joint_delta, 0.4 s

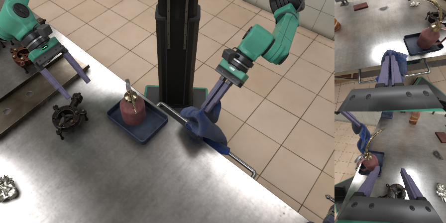R joints 9 73 -14 91 -64 59 -66, 490 -258 1045, 41 62 -67, 83 -55 0, 62. L joints 6 44 -13 108 -115 54 -27, 491 109 983, 55 -53 -65, -69 -72 0, 4. Torso joints 841. Camera 1001 34 1665, -58 -5 -81, -7 100 -1

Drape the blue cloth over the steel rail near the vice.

R502499499499499501500500 L477469451409495434417497
